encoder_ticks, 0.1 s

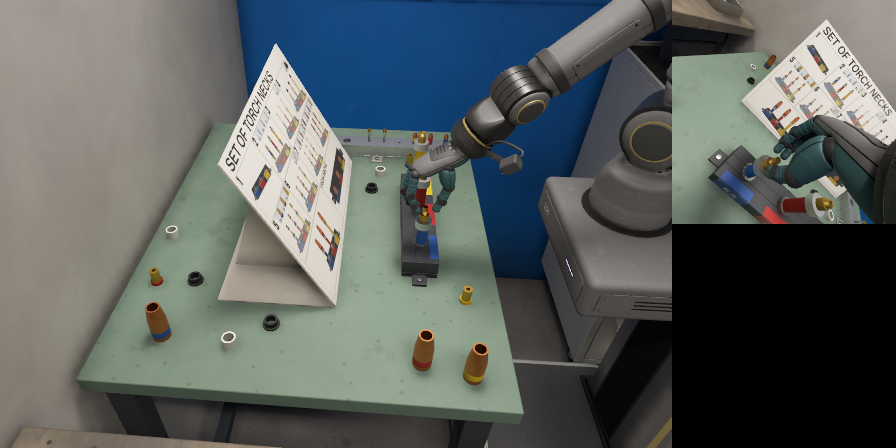R joints 38 -9 52 137 -11 13 27, 419 83 125, 0 0 -100, 100 -1 0, 18, tips 13 24 105, 19 54 105, 5 55 106. Torso joints 568. Base. Camera 514 737 627, 6 -76 -64, -100 -7 0
2478,1942,2634,3609,1920,2198,2351,18,13,24,105,19,54,105,5,55,106,568,0,0,2048

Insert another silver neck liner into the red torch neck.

2473,1942,2628,3608,1924,2199,2346,19,12,23,105,20,55,106,5,55,106,568,0,0,2048
